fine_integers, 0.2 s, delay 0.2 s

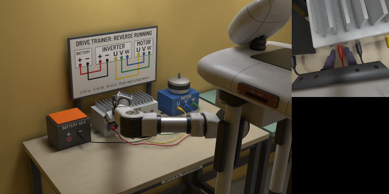R 870 138 57, 50 -1 -87, -1 -100 0, 32. Base. Camera -596 982 942, 75 -53 -39, -58 -82 1
86977,13764,5737,30283,-132,8095,3223,0,0,0

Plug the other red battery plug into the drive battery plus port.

86040,13648,7418,30257,-261,8096,3223,-14,0,0
